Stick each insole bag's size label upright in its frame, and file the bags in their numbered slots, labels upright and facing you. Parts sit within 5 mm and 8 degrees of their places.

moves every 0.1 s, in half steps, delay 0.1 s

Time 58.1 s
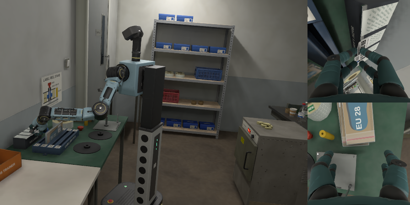C515 R403650763463592486498514599112t519434631i519566631m481567631r481434631e487618809 L330659623452571551418442504003t518510631i519490631m481489631r481509631e431615613

Lt500496500m500505500
L502496502t500497498i500506497m500505498r500494497
L502494502t500494496i500512493m500510494r500488494
L502488502t500490494i500517490m500515491r500483490e501492492
L502484500r500484491e503488486
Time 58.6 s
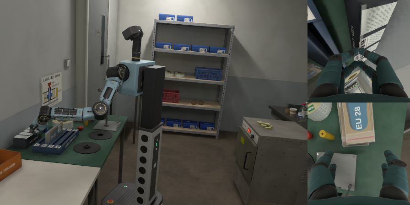C515 R403650763463592486498514599112t519434631i519566631m481567631r481434631e487618809 L330659623452571551418442504000t518506631i519494631m481493631r481505631e431615613

L504478500i500515492e503484482
L504474500e503484482
L504468502e506480478
L504458504498502502500e506472470
L507446511494506506500e513462463
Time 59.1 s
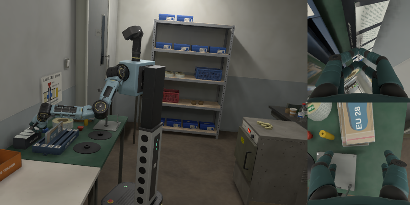C515 R403650763463592486498514599112t519434631i519566631m481567631r481434631e487618809 L331654623452572551418442504000t518506630i519495631m481493630r481504631e432612610

L514436521485514511500e520450453
L521436538476526518500e526448454
L530442557466538525500
L533450569457546531500
L534458577451552532500
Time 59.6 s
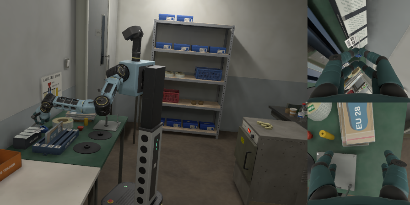C515 R403650763463592486498514599112t519434631i519566631m481567631r481434631e487619809 L334642629451574547427436525000t518506630i519495631m481493630r481504631e436603601

L530464579449554534500
L528472578449556532500e501478488
L526476578449558532500e493478489
L524480578447558530500e479464484
L520482576448558528500e462432473
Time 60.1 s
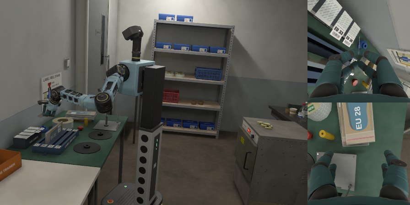C515 R403650763463592486498514599112t519434631i519566631m481567631r481434631e487618809 L339636645450578538461441571000t518506630i519495631m481493630r481504631e439598598

L518484578448558528500e444402468
L518488578448560526500e428384474
L520490582448562524500e417386489
L518492582448562522500e407396507
L517492584448562520500e402412520
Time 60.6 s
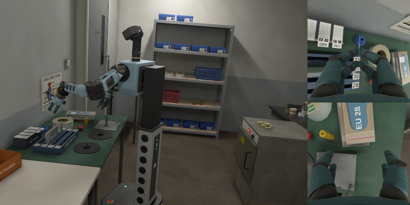C515 R403650763463592487498514599112t519434631i519566631m481567631r481434631e487618809 L342634658449581529501467594000t518506630i519495631m481493630r481504631e428580593

L516494583448562518500
L514496583447562516500
Re500500500 L512498581447562516500e405464555
L510498579447562514500e409476561
L512502581447562512500e412488567
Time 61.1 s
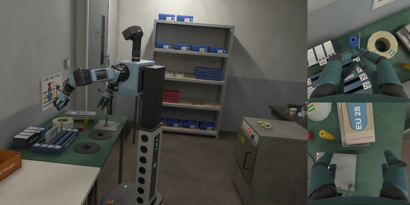C515 R403650763463592487498514599112t519434631i519566631m481567631r481434631e487618809 L344633675449584520545506589000t518506630i519495631m481493630r481504631e408565600

L510502581449562512500e415484580
L510504581449562510500
L508504579447564508500
L506504579447564506500
L506506579447564506500
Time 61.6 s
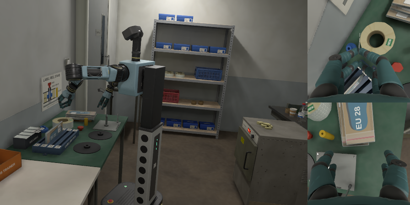C515 R403650763463592487498514599112t519434631i519566631m481567631r481434631e487618809 L346634691449586510576538553000t518506630i519495631m481493630r481504631e391561615

L506508579448564504500e445474612
L504510579446564502500
L504510579446564500500
L504510579446564498500
L502512578448564496500
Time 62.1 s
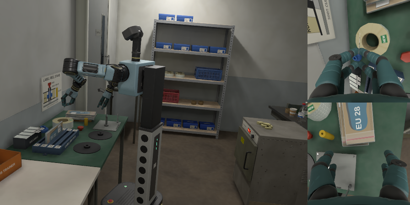C515 R403650763463592487498514599112t519434631i519566631m481567631r481434631e487619809 L346636707450586500586550497000t518506630i519495631m481493630r481504631e380556638

L502514578448564494500
L500514576448564494500e495494614
L500516578448564492500
L500516578449564490500
L500518578449564488500
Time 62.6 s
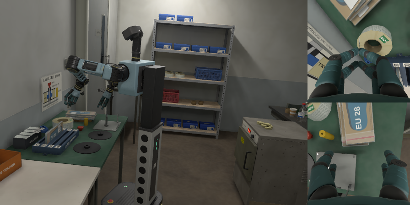C515 R403650763463592487498514599112t519434631i519566631m481567631r481434631e487618809 L346639723451586489574535443000t518506630i519495631m481493630r481504631e377555661

L500518578451564486500
L498520578451564484500
L496522578451564484500
L494524574451562482500
L495522568455558484500
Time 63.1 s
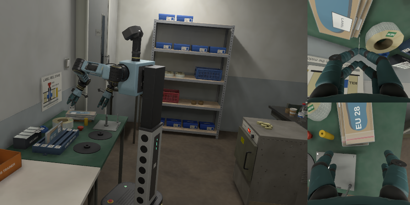C515 R403650764463592486498514599112t519434631i519566631m481567631r481434631e487618809 L345644740453586478537497407000t518506630i519495631m481493630r481504631e381561683

L496518556465548485500
L497514540475536490500
L498508522484522495500
hold
L500500500498504500500
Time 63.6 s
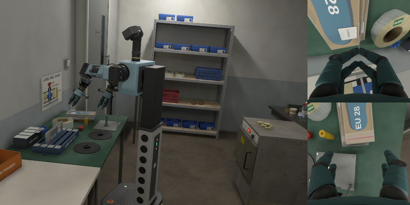C515 R403650764462592486498514599112t519434631i519566631m481567631r481434631e487618809 L344647750454585473510475404000t518506630i519495631m481493630r481504631e389569697

hold
hold
hold
L502498496
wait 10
L500500494
L498500494
hold
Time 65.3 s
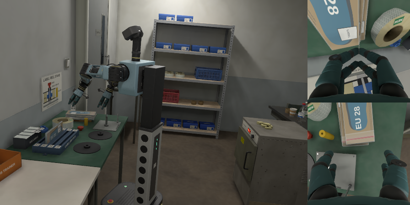C515 R403650764462592486498514599112t519434631i519566631m481567631r481434631e487618809 L344648750454584473509474404000t518506630i519495631m481493630r481504631e389570698

hold
hold
L502500496
L500510496t500492497i500513494m500512494r500487493
L498522494500498500500t500493497i500511495m500511495r500489494
L498528494t500494498i500510496m500509496r500490496
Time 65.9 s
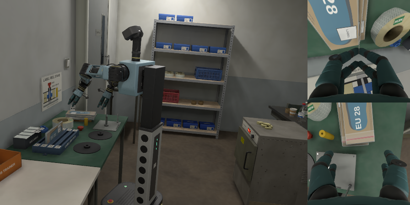C515 R403650764462592486498514599112t519434631i519566631m481567631r481434631e487618809 L343648750454584473509474404000t518506630i519495631m481493630r481504631e389570698

L498528494502498500500t500495498i500509496r500491496
L500524496m500508497e504528500
L500518498i500508496r500492496e504530500
L500514502502500500500t500495498m500507497e508524505
L502510506506500500500t500496498
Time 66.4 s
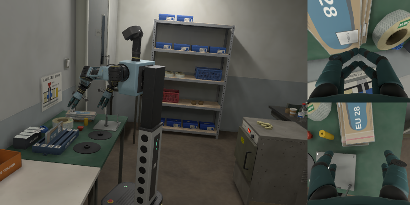C515 R403650764462592486498514599112t519434631i519566631m481567631r481434631e487618809 L343653749454584473510474404000t518506631i519494631m481493631r481505631e390575698

L501510510516500501500
L501508510526500504500r500493497
L499510508532500505500
L500512504536500503500i500507497m500507497
L500514504538500503500
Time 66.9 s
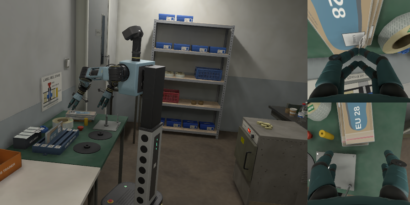C515 R403650764462592486498514599112t519434631i519566631m481567631r481434631e487618809 L343656752453586482510485402000t518506631i519494631m481493631r481505631e388575695

L500516502538500503500
L502518500538500503500
L502520498534500503500
L502518498526500502500
L502514500
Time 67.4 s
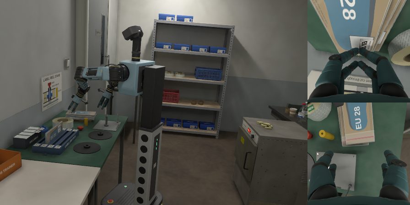C515 R403650764462592486498514599112t519434631i519566631m481567631r481434631e487618809 L342660753451587505511511401000t518506631i519494631m481493631r481505631e382575685

L502510500
L502510500
L502510500
L502510500
L500510500t501498500i500509496
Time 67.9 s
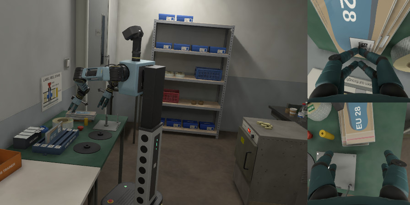C515 R403650763462592486498514599112t519434631i519566631m481567631r481434631e487618809 L342661753450586510510518402000t518505630i519493631m481493631r481505631e382576682

hold
hold
hold
L500512496506500500500t501500500i500505498m500503498r500496498
L500514494512500501500t500501500i500501500m500499500r500499500
